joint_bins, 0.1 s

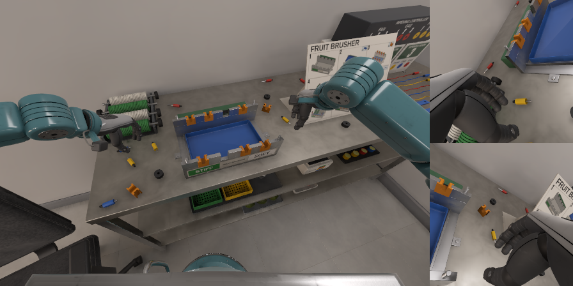R joints 58 48 -45 116 38 -96 59, 524 -261 992, 0 0 -100, 98 -22 0, 36, tips 15 21 125, 21 72 125, 4 72 125. L joints 106 70 -113 125 55 -49 51, 464 260 953, 0 0 -100, -95 32 0, 36, tips 15 -22 124, 21 -72 125, 4 -72 125. Torso joints 309. Base. Head 0 52. Camera 143 0 1358, 62 0 -78, 0 -100 0

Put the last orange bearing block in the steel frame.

128 128 128 128 128 128 128 95 128 128 128 128 128 128 128 128 128 128 128 128 128 128 128 128 94 128 128 128 128 128 128 128 128 128 128 128 127 128 128 128
